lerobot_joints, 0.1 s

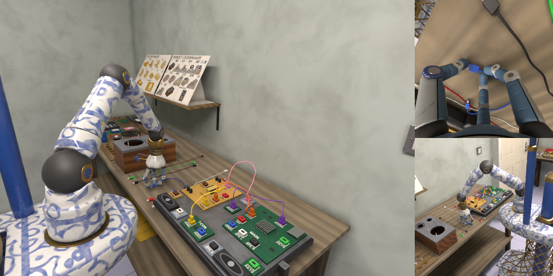R joints -45 46 -10 101 15 39 10, 417 287 15, -7 -1 -100, 96 27 -8, 22, tips 0 -39 147, 8 4 147, -8 4 147. Torso joints 564. Base. Camera 17 -637 588, 57 75 -33, 80 -60 2
{"j1.pos": -45.4, "j2.pos": 45.8, "j3.pos": -10.2, "j4.pos": 100.9, "j5.pos": 15.0, "j6.pos": 38.6, "j7.pos": 10.0, "grip.pos": 15, "thumb_x.pos": 0.0, "thumb_y.pos": -39.3, "thumb_z.pos": 146.7, "index_x.pos": 8.3, "index_y.pos": 3.7, "index_z.pos": 146.6, "middle_x.pos": -7.5, "middle_y.pos": 3.7, "middle_z.pos": 146.6, "t1.pos": 563.6, "forward.pos": 0.0, "left.pos": 0.0, "turn_left.pos": 0.0}

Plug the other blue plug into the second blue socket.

{"j1.pos": -45.4, "j2.pos": 45.9, "j3.pos": -10.1, "j4.pos": 100.9, "j5.pos": 15.0, "j6.pos": 38.6, "j7.pos": 10.0, "grip.pos": 4, "thumb_x.pos": 0.0, "thumb_y.pos": -39.4, "thumb_z.pos": 146.6, "index_x.pos": 1.3, "index_y.pos": 1.7, "index_z.pos": 143.6, "middle_x.pos": 0.8, "middle_y.pos": -0.7, "middle_z.pos": 141.8, "t1.pos": 563.6, "forward.pos": -0.1, "left.pos": 0.0, "turn_left.pos": 0.0}
